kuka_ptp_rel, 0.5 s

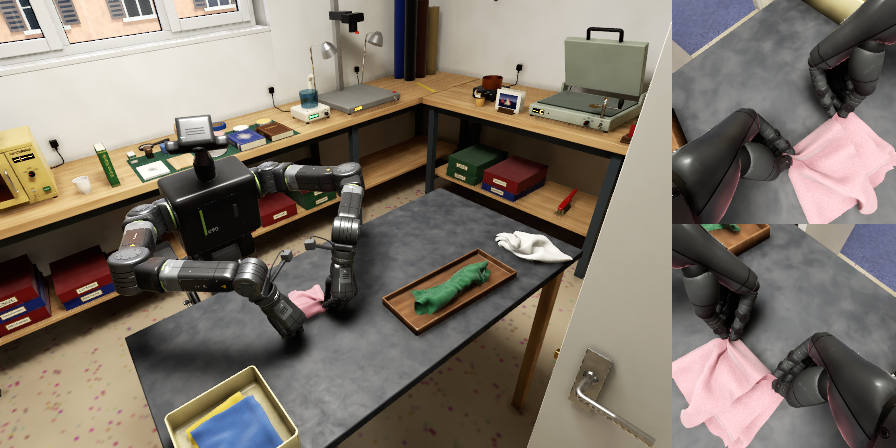R joints 110 20 -98 69 107 -68 39, 586 -21 31, -46 21 -86, 87 29 -40, 0, tips 18 40 124, 22 56 127, 4 51 125, -13 47 122, -27 49 110. L joints 109 29 -96 73 107 -70 34, 587 87 32, -46 -20 -86, -87 29 40, 0, tips 13 -43 124, 21 -53 126, 3 -53 127, -12 -47 122, -28 -49 109. Torso joints 179. Base. Camera 1303 -333 823, -70 47 -54, 59 80 -8

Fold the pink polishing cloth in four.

R: GRIP(28.3)
R: SET_thumb({thumb_x -4.3, thumb_y -42.1, thumb_z 14.0})
R: SET_index({index_x 1.1, index_y 31.3, index_z 6.3})
R: SET_middle({middle_x -0.5, middle_y 22.6, middle_z 4.6})
R: SET_ring({ring_x 0.2, ring_y 17.9, ring_z -0.2})
R: SET_little({little_x -0.3, little_y 16.6, little_z 0.1})
L: GRIP(29.3)
L: SET_thumb({thumb_x -1.1, thumb_y 29.2, thumb_z 4.8})
L: SET_index({index_x 0.9, index_y -25.7, index_z 2.0})
L: SET_middle({middle_x -0.7, middle_y -20.7, middle_z 1.5})
L: SET_ring({ring_x -0.1, ring_y -16.8, ring_z -0.1})
L: SET_little({little_x 0.7, little_y -16.8, little_z -0.7})
